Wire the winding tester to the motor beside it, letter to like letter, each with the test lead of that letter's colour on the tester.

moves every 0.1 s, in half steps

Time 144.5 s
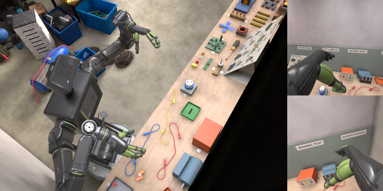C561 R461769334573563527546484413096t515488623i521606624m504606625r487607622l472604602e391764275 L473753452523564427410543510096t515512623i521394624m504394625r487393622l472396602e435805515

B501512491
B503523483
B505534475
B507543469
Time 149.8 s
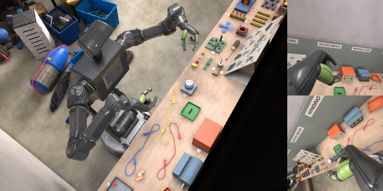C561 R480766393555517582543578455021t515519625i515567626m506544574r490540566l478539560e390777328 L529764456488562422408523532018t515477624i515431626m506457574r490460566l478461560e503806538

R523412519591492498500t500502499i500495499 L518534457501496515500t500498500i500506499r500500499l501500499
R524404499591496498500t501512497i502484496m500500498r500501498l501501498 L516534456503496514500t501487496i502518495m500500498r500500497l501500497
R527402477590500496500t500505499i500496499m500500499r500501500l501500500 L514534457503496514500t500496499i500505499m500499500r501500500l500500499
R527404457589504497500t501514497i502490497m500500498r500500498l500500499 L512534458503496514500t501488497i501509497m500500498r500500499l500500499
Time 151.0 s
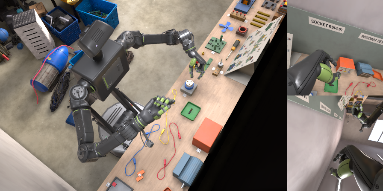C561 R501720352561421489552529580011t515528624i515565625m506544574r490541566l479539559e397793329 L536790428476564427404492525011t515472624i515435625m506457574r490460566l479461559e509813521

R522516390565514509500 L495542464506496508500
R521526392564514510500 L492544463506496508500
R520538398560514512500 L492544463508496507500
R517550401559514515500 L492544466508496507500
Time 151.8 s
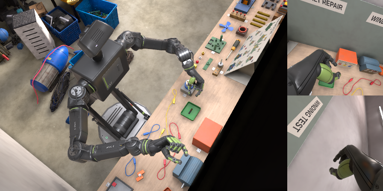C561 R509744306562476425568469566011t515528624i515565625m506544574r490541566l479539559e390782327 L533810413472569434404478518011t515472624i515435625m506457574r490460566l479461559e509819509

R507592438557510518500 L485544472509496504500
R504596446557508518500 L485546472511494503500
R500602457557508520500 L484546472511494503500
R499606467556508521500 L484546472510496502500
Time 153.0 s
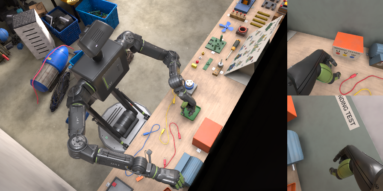C561 R505814293536583457593463507011t515528624i515565625m506544574r490541566l479539559e393768329 L523840396478583448403475501011t515472624i515435625m506457574r490460566l479461559e505827491

R475592547554496522500 L479540477509492491500
R471596558559494524500 L477544473510492488500
R468594566561494523500 L475542473511492486500
R467590571561494523500 L475538473510494484500
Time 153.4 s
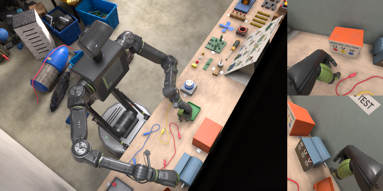C561 R499835306521598497598479498011t515528624i515565625m506544574r490541566l479539559e394780328 L519850390488588453402483494011t515472624i515435625m506457574r490460566l479461559e501830484

R464584575561492523500 L477532476506494481500
R464580575557492523500e519550506 L481530481504494482500
R467578567548496520500e522546507 L483528484506494486500
R477572557536498518500 L488522490506496490500
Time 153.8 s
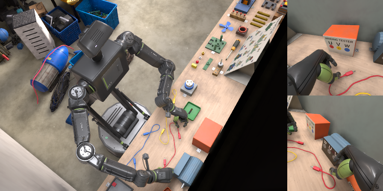C561 R491852321507592537600494496011t515528624i515565625m506544574r490541566l479539559e396791329 L515857385501591458401496489011t515472624i515435625m506457574r490460566l479461559e498833477

R480560540522498513500 L494518496
R494548528512498510500 L500514500502500499500
R499510507
hold
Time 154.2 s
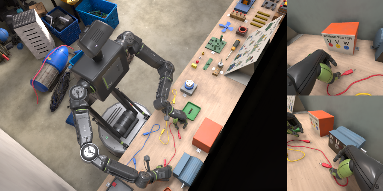C561 R489861327500588548600501497011t515528624i515565625m506544574r490541566l479539559e398796330 L514860385503591459401498488011t515472624i515435625m506457574r490460566l479461559e496833476

hold
hold
hold
R501496502
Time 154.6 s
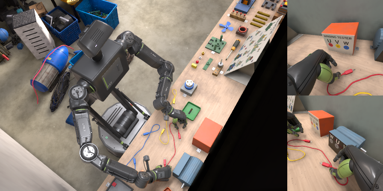C561 R488861327500588547600502497011t515528624i515565625m506544574r490541566l479539559e397796330 L514860385503591459401499488011t515472624i515435625m506457574r490460566l479461559e496833476

R502494504 L500498504
L500496504
R497496504
hold
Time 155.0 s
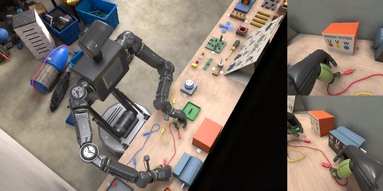C561 R488860327500588547600502497011t515528624i515565625m506544574r490541566l479539559e397796330 L514860385503591459401498488011t515472624i515435625m506457574r490460566l479461559e497833476

hold
R498508519500498500500 L493508486500502500500
R499518532500496500500 L485520470500504500500
R499524532500496500500 L484524468500504500500
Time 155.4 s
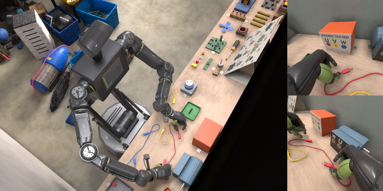C561 R488862330499588547600502498011t515528624i515565625m506544574r490541566l479539559e397797330 L513862381503591460401498490011t515472624i515435625m506457574r490460566l479461559e495834473

R499522525500496500500 L489522474e494500479
R499518521 L494520483500502500500
R499514516 L496516488
R498510510 L497512495
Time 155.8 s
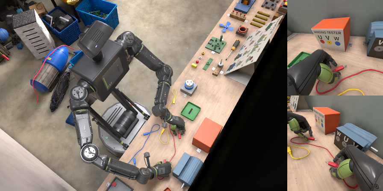C561 R488867334498588547600502500011t515528624i515565625m506544574r490541566l479539559e397799330 L511867376502592460400498491011t515472624i515435625m506457574r490460566l479461559e494834470

R499508507 L499510498
R500504504 L500506500
hold
hold
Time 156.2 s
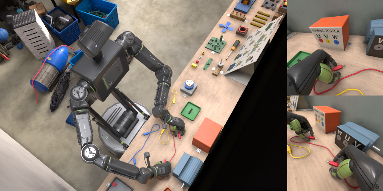C561 R488869334498588547600502500012t515528624i515565625m506544574r490541566l479539559e397800330 L511868376502591460400498491011t515472624i515435625m506457574r490460566l479461559e493835469

R500498504t500506500i501496500e507494501 Lt500495500i500504500
R503500505
R503500505t500506500i500495500 L502500504t500495500i500505500
Rt500505500i500496500 Lt500496500i500505500
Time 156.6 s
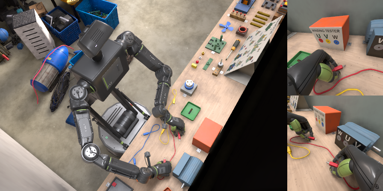C561 R488869335498588547600502500005t516532625i516561625m506544574r490541566l479539559e398799331 L511868376502591460400498492005t515467624i516438626m506457574r490460566l479461559e493834469

Rt499505500i500495500 Lt500496500i500505500
Ri500497500 Lt500495500i501506500
Rt500507498i501494498r500500499 L499500503t500496498i501505498
Rt500512495i502489495m500500497r500500497l500500498 Lt501490496i502510496m500500497r500500498l500500498
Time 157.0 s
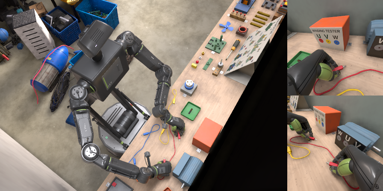C561 R488868335498588547600502500002t516534625i516559626m506544574r490541566l479539559e398799331 L511868376502591460400498491002t515466625i516441626m506457574r490460566l479461559e493834469

Rt501517493i503485494l501500497 Lt501484494i502515494r500500497l501500497
Rm500500497r500500497 Lt500489497i501510497m500500497r500500497
R499496503498502501500m500500497r500500497l501501497 L499496503t501487496i502512496m500500497r500500497l501499497
R499492503498508501500m500500497r500500497 L499480503t501489496i502510496m500500497r500500497
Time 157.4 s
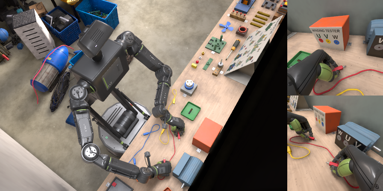C561 R488869335498588547600502500000t516536624i517558625m506544570r490540562l479540556e398799330 L511868376502592460400498491001t515465624i516442625m506456570r490460562l479461556e493834469

R499486503501516502500t500513496i501487496m500500497r500500497l500500498 L502458504498498501500t501490497i502509497m500500497r500500497l500500498
R497480504502528504500t500507498i500492498m500500497r500500497l500500498 L509434500499490503500t501494498i501506498m500500497r500500497l500500498
R495480503500538504500t501506499i501493498m500500497l500500498 L514418497498484505500m500500497
R497480504501542506500m500500497r500501498l500501498 L525414492499482507500m500500497r500499498l500499499e512456458
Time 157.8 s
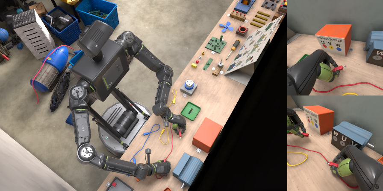C561 R488866335505588547598505480001t515535624i516559626m506544566r490540559l479540553e393793329 L513856375503591459401496485002t515465624i516442625m506456567r490460559l479460553e494831466

R497480504503542505500t501507498 L535418489499480507500m500499498l500499499e514450457
R500482504503540505500t501508497r499501499l500501499 L540420486499480507500e509448457
R498484505503538505500r499502499 L541426488498482505500r499498499e506448459
R499484507503534505500t501507498e530432510 L535438489497486504500
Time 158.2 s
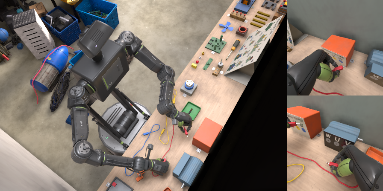C561 R488863335516588545588509452001t515535624i516559626m506544564r490542557l478541552e394780328 L521840372504591459405491471002t515465624i516442625m506455565r490459558l478459552e497820457

R499488507503528505500r500501500 L526450493497490504500
R496492506503522505500e536446518 L523458497499490503500
R496490505502522504500e522468511 L521456496499490503500
R496490506505526504500e492500497 L525448496497488504500e511446481
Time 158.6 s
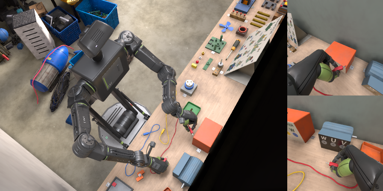C561 R488861335521588543577512438001t515535624i516559626m506544564r490543557l478541552e400768331 L527830370504591459407488464002t515465624i516442625m506455565r490458557l478459552e497812452

R496490506505532504500e471528488 L528438497497486504500e518426486
R496488506505536504500e468540485 L528428502496482505500e520414486
R498484505504540503500e474542489 L528420510496480506500e515412490
R496482506504542503500e486532494 L531424525496480506500e514424502
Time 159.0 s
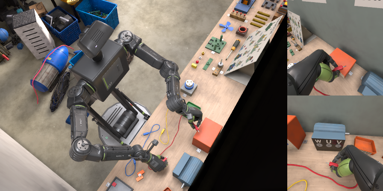C561 R488859335529587540558517420001t515535624i516559626m506544564r490543557l478541552e393775328 L533816370506590458413484453002t515465624i516442625m506455565r490458557l478459552e501795450

R497482508506542504500 L531438543495480507500e521442519
R498484510506542504500 L526478554495478507500e528464537
R501484511506542504500 L512528554496480506500e529494544
R499486512505542502500 L496562549496480506500e527510549
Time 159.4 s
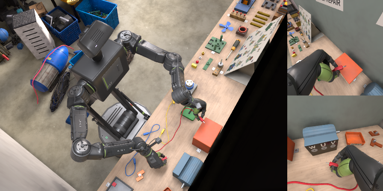C561 R488855336539586532530521407001t515535624i516559626m506544564r490543557l478541552e394776328 L539811379509589456423478440002t515465624i516442625m506455565r490458557l478459552e507788457

R499490512505542502500t502507498 L484576544496480506500e524510546
R499492516507542501500 L476574541496480505500t501492498i501508497m500500499e518516540
R501496520507542501500 L469574541496482505500t501490498i501509497r500499499l500499499
R504500516507542501500 L468576539495482507500t501492498i501508498
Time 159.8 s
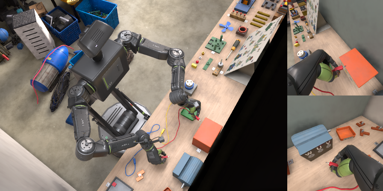C561 R489854339547585522499526403001t516535624i516559626m506544564r490543557l478541552e400777330 L534828388512588455433474431002t515465624i516442625m507455564r490457557l478459552e511793467

R507504514506542499500 L470576538495482507500t501493498i501506498
R508506512506540499500 L475576535496482505500
R508506507506540499500 L480578531495480503500l501501501e497546520
R509506504506542499500 L490574521496482505500r500501501
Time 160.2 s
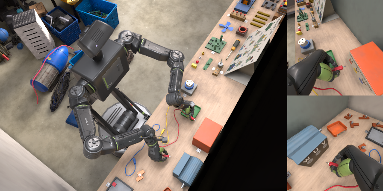C561 R491855340552584512474530408001t516535624i516559626m506544564r490543557l478541552e408779332 L529843394515587453443469424002t515465624i516442625m507455564r490457556l478458551e511804472

R510506502505542497500 L506564508497486504500
R509508500505536497500e526536511 L515546499498492501500e487532497
R508508498504524498500e514544506 L514528497e491518496
R504506498502514499500e507534505 L508514498e495508496
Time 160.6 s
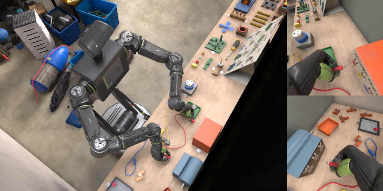C561 R493857339555583500448534421001t516535624i516559626m506544564r490543557l478541552e413786334 L531856395517587453450466420002t515465624i516442625m507455564r490458557l479459552e509810472

L502502499m500500501
hold
hold
hold
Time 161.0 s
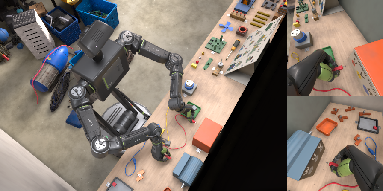C561 R493858339556583498447534423001t516535624i516559626m506544564r490543557l478541552e413787335 L532857395517586453450466420002t515465624i516441625m507455565r490458557l479459552e509811472

hold
R507496496500502500500 L508498498498502501500
R512494492 L515498494499504503500
R514494493500502500500 L517498494501504502500
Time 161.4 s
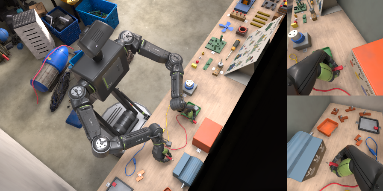C561 R495857338556583498446534423001t516535624i516559626m506544564r490543557l478541552e414787335 L534857394515587452449466421002t515465624i516441625m507455565r490458557l479459552e509810472

R513494491499504498500 L517498494500504500500
R513494491499504498500 L516496492
R513494491 L516496492
R516494492 L511496495
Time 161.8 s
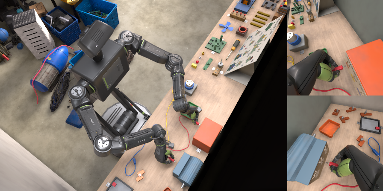C561 R499857335556583497445534424001t516535624i516559626m506544564r490543557l478541552e416788336 L537857392515587452448466422002t515465624i516441625m507455565r490458557l479459552e509809470

R514496493 L507498496
R511496495 L505498497
R507498496 L504498498
R505498497 L504496498
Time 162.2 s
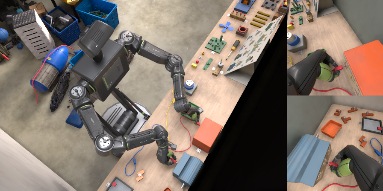C561 R501857334556583497445534424001t516535624i516559626m506544564r490543557l478541552e418788337 L539857391515587452448466422002t515465624i516441625m507455565r490458557l479459552e508809469

R504498498 L505496497
R505496497
R507496496 Lt502493498i501509497m500500499r500499499
Lt503491498i502510497l500499499
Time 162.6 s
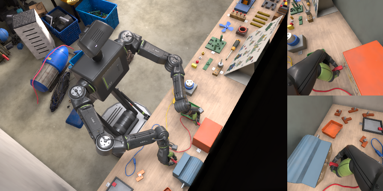C561 R502856333556583497444534424001t516535624i516559626m506544564r490543557l478541552e419788338 L539857390515587452448466422002t515465624i516441625m507455564r490458557l479459552e508809468

Rt503508498i501492497 Lt503489497i502512496
Rt503510497i501490496m500501499r500500499 Lt503488496i502513495m500500499
Rt503511497i501489496 Lt503487495i503515494r500500499
Rt503513496i502487496 Lt503486495
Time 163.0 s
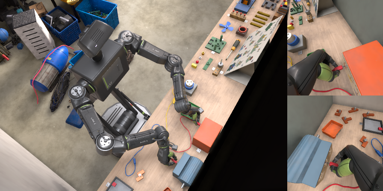C561 R502856333556583497445534424001t516535624i516558625m506545564r490543556l478541551e419788338 L539857390515587452448466422001t515464624i516442625m507455563r490457556l478458551e508809468

Rt503515495i502486495m500500499
Rt503516495i503484494 Lt503485495i502516494
R504498498t504525489i505475488 L504500498t504475490i504525489
R508498498t505532484i507468483 L506500495t505468484i506531483
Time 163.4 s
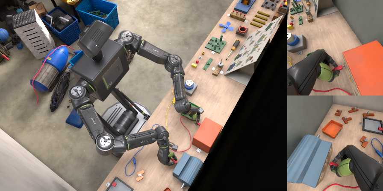C561 R502857333556583497445534424000t516536624i516558625m507545563r490543556l478541551e419788338 L539857390515587452448466422000t515464624i516442625m507455563r490457556l478458551e508809468

R513496495 L509500491i507532483
R518496495t506532484i507468482 L512498487
R518496495 L512496487t506469485
R518494495t506531485r500501499l500501499 L514494488
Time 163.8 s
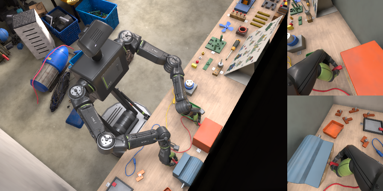C561 R504856332555583497444534424000t515538624i516559625m507545563r490543556l478541551e421789339 L540857389515587453449466421000t514462623i516441625m507455563r490457556l478458551e507808466

R520498494499500498500 L515498486
R522502495 L514502484
R523500497 L511502483
R521498498 L510498484t505470485
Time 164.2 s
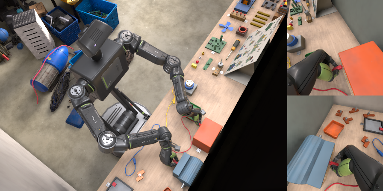C561 R505856332555583496443534425000t515539623i516560625m507545563r490543556l478542550e422789340 L541857388515587453449466421000t514462623i516441625m507455563r490457556l478458551e506808464

Rt504531484
hold
hold
R517498498
hold
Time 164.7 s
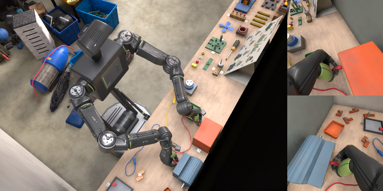C561 R505856332555583496443534425000t513540623i515561626m507545563r490543556l478542550e423789340 L541857388515587453449466421000t512461623i515440626m507455563r490457556l478458551e506808464

R513498498 L506498490
R508498498 L504498495
R504498498 L503498501
R498498496 L500498504
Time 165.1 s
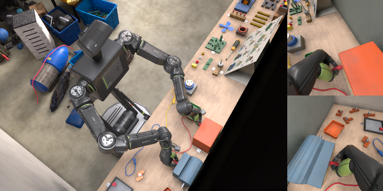C561 R505856332555583496444534425000t514539623i516560625m507545563r490543556l478542550e422789340 L541857388515587453448466421000t513461623i516440626m507455563r490457556l478458551e507808465

R496498497 L498498505
hold
hold
R497496499
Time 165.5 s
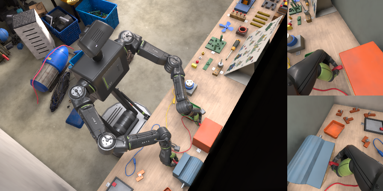C561 R505856332556583497444534424000t514539623i516560625m507545563r490543556l478542550e421789339 L541857389515587452448466422000t514462623i516441626m507455563r490457556l478458551e507808466

R496498500e500492500
R494498501
hold
hold
R499496498t504524489i505474488 Lt503476489i505526488
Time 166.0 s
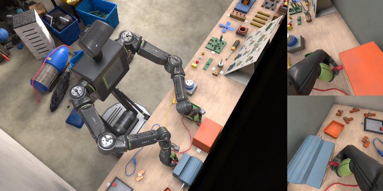C561 R505857332556583496444534424000t515538623i516559625m507545563r490543556l478542550e421788339 L541857389515587452448466422000t514462623i516441626m507455563r490457556l478458551e507808466

R501496497t501509497i501491497 Lt501492497i502509497
R502496499t500499500i500501500 Lt500501500i500499500
Rt500497500i499503500 L500498500t500503500i499497500
Rt501496500i500505500 Lt500504500i499495500
